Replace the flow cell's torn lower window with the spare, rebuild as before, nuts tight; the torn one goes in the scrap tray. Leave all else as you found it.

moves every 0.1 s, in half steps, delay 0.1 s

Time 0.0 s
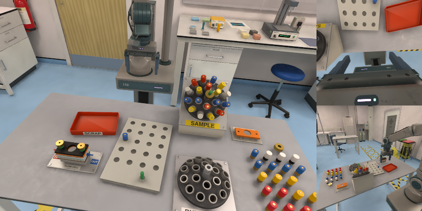C539 R483602430500600500400500509110e475513512

hold
R494500494500504500500
R485502484500512500500
R469504468499518498500
R454506449499522498500
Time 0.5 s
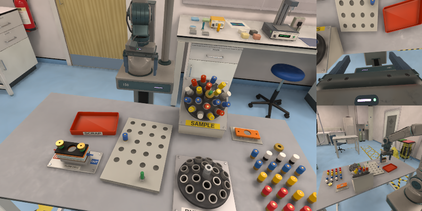C539 R481603428500600500401500514110e475513510

R440508434500524500500
R430510424500526500500
R425510420500526500500
R424508418498526501500
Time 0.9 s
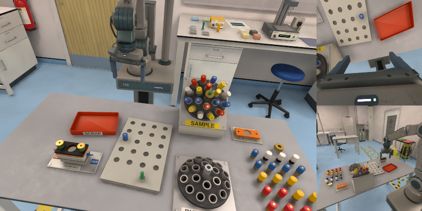C539 R469604414500600500405500531110e473514499

R424508418498526501500
R425510420500528500500
R425510420500528500500
R424510418498528501500
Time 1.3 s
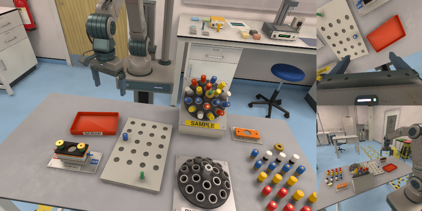C539 R453606398500600501413500549110e469519482

R424510418498526501500
R425510420500526500500
R425510420500524500500
R426510422498524501500
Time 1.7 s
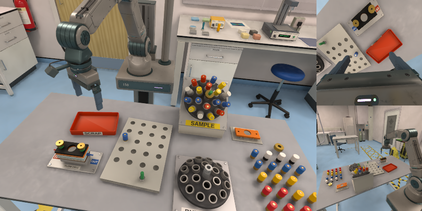C539 R437608382500600501424500565110e463529466

R435508430498522501500
R446506444498520501500
R466504463498514501500
R486502483
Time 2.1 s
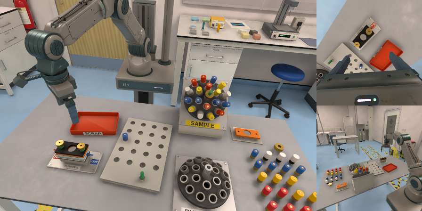C539 R424610369500600500434500575110e456541451

hold
hold
R498500501500506500500
R495510496499530498500
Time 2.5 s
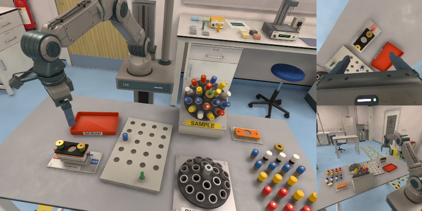C539 R424610367500600500435500576110e455544449

R491520494501556497500
R486528490502576499500
R485530488500586500500
R485532488500592500500
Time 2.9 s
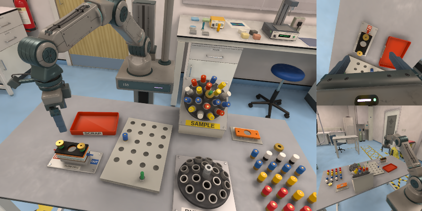C539 R421614366500600500472500596110e455546447

R483532489500596500460
R482534488500600500460
R484532487500600500460
R483532489500600500472
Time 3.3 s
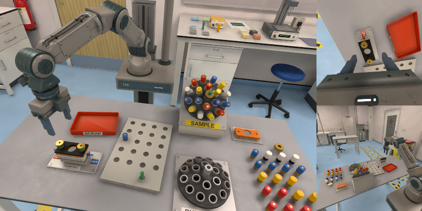C539 R418621364500600500540500592056e456551443

R485532488500598500500
R486534490500596500500
R487534492500590500500
R488532493500584500500
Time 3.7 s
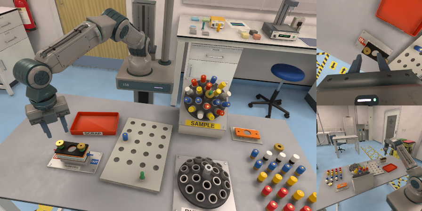C539 R415628361500600500589500545042e457557438

R494528494500572500500
R498518497500544500500
hold
hold
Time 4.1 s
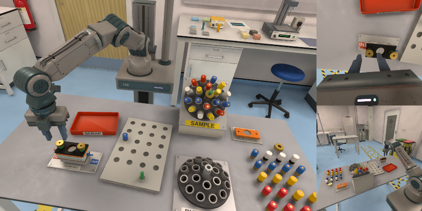C539 R414633360500600500600500505042e458561436

R498498501500500500500
hold
R500502500
R502512499
R502524499
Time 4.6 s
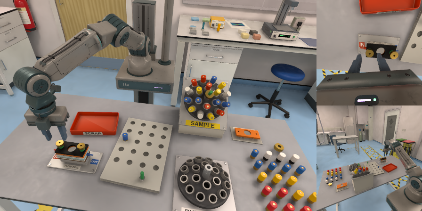C539 R414633361500600500600500505042e457561436

R500534500
R500536500
R500528500
R500514500500500500472
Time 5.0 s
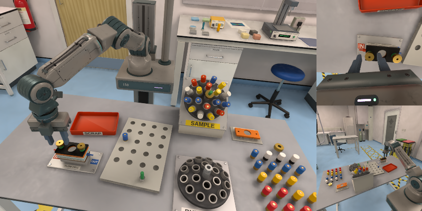C539 R414639360500600500600500505042e458563435

hold
hold
hold
R500498500500492500500
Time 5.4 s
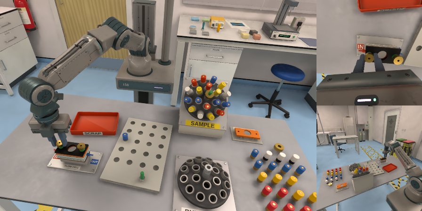C539 R414640360500600500600500505025e458564434

R500498500500450500500
R500498500498404501500
R500498500498378501500
R500498500498374501500
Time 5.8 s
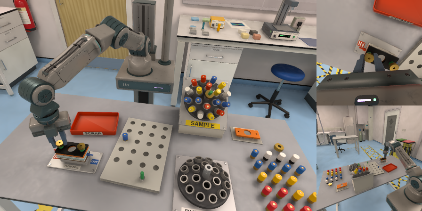C539 R414640360500600500588500547025e456563435

R498498501498374501500
R498498501498374501500
R498498501498372501500
R500498500498372501500
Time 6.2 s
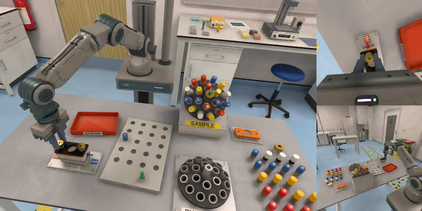C539 R414640360500600501518499598025e452562437

R500498500498374501500
R500498500497374499500
R500498500497374499500
R500498500497374499500
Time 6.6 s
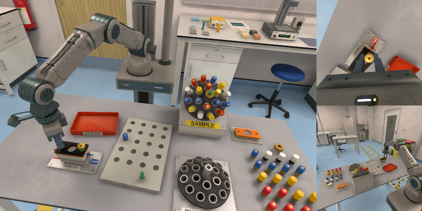C539 R414640360500600501434499575025e447561439

R500498500497374499500
R500498500499372498500
R498498501499372498500
R498498501499374498500
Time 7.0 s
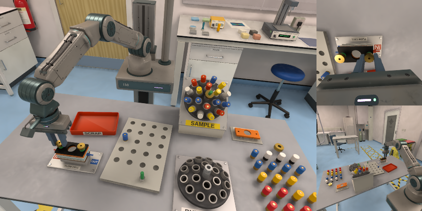C539 R414640360500600501400500495024e443561441

R498498501500374500500
R498498501500374500500
R498498501499374498500
R498498501499374498500
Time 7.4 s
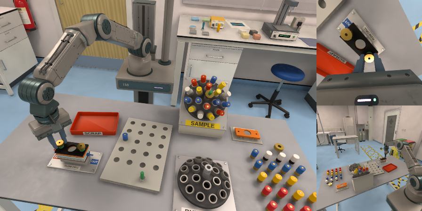C539 R414640360500600501441500419024e438561442

R498498501498374501500
R498498501498374501500
R498498501498372501500
R498498501498380501500
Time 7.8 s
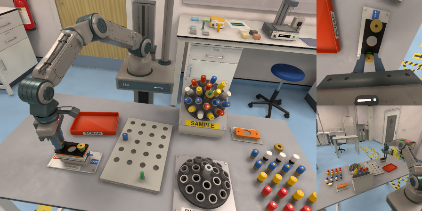C539 R414640360500600501526501404024e434563444

R498498501498424501500
R498498501497478499510
R498498501499544498500
R500498500500596500500
